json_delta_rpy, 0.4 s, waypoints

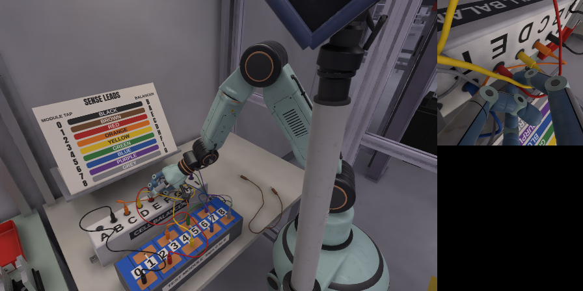R 438 314 131, 39 67 -63, 35 53 77, 18, tips 0 28 101, 10 7 143, -8 7 143. Base. Camera -166 573 742, 61 -58 -54, -68 -73 3

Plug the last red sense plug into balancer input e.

{"arm": {"position": {"x": 0.8, "y": 1.4, "z": 3.0}, "rotation": {"roll": -0.5, "pitch": 0.5, "yaw": 0.0}, "grip": 0.00, "thumb": {"thumb_x": 0.0, "thumb_y": 0.0, "thumb_z": -0.5}, "index": {"index_x": -15.1, "index_y": -7.8, "index_z": -9.0}, "middle": {"middle_x": 13.2, "middle_y": -8.4, "middle_z": -8.2}}, "base": {"forward": -0.1, "left": 0.0, "turn_left": 0.0}}
